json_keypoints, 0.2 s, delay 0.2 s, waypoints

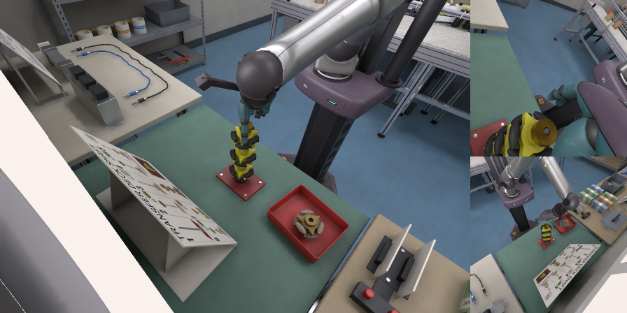R 520 61 245, -1 -1 -100, -71 -71 1, 96, tips 14 -12 122, 24 106 124, 6 106 125, -10 40 66, -22 39 60. Camera 853 410 655, -44 -51 -74, -79 61 4
{"arm": {"points": [520.6, 62.0, 365.0, 561.0, 101.9, 244.4, 478.8, 20.1, 245.6], "thumb": [14.3, -12.3, 122.4], "index": [23.6, 106.0, 124.0], "middle": [5.7, 106.3, 124.9], "ring": [-9.6, 40.2, 65.5], "little": [-21.6, 38.7, 59.6]}}

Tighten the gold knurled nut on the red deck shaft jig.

{"arm": {"points": [497.1, 78.2, 414.7, 542.9, 116.4, 295.5, 465.3, 30.2, 294.5], "thumb": [14.4, -12.3, 122.3], "index": [23.6, 105.2, 123.9], "middle": [5.8, 106.5, 124.8], "ring": [-9.6, 40.3, 65.7], "little": [-20.9, 38.5, 58.7]}}
